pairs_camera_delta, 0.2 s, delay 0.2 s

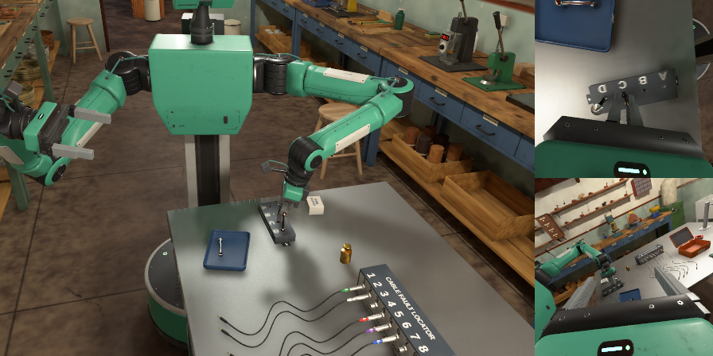R -351 -88 928, 98 17 12, -3 67 -74, 110. L 40 107 1280, -29 82 50, 8 -50 86, 10. Camera 792, 4 -86 -51

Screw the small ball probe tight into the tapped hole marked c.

R: position x=+0 y=-1 z=+0 rotation rx=-0.1 ry=+0.0 rz=+0.0 | L: position x=-1 y=-4 z=+5 rotation rx=+1.7 ry=-40.4 rz=-23.2
